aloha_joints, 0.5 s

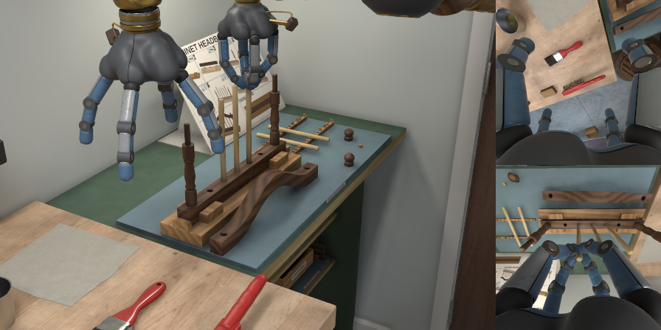R joints -61 94 93 101 87 86 116, 681 -99 288, -1 0 -100, 91 41 -1, 5, tips 0 -11 177, 13 0 177, 0 14 177, -12 0 178. L joints 54 102 -95 88 -78 85 -57, 746 382 350, 0 0 -100, 0 -100 0, 195, tips 0 110 179, 110 0 179, 0 -110 179, -110 0 179. Torso joints 453. Base. Camera 399 1294 777, 18 -88 -44, -98 -20 -1
[0.939, 1.784, -1.663, 1.535, -1.356, 1.487, -0.993, 1.00, 0.000, 0.110, 0.179, 0.110, 0.000, 0.179, 0.000, -0.110, 0.179, -0.110, 0.000, 0.179, -1.064, 1.642, 1.630, 1.761, 1.513, 1.501, 2.021, 0.03, 0.000, -0.011, 0.177, 0.013, 0.000, 0.177, 0.000, 0.014, 0.177, -0.012, 0.000, 0.178, 0.453, 0.000, 0.000, 0.000]

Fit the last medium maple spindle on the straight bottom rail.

[0.939, 1.785, -1.663, 1.535, -1.356, 1.487, -0.993, 1.00, 0.000, 0.110, 0.179, 0.110, 0.000, 0.179, 0.000, -0.110, 0.179, -0.110, 0.000, 0.179, -1.057, 1.615, 1.661, 1.758, 1.548, 1.473, 2.016, 0.00, 0.000, 0.012, 0.161, -0.020, 0.000, 0.152, 0.000, -0.020, 0.152, 0.022, 0.000, 0.152, 0.453, 0.000, 0.000, 0.000]
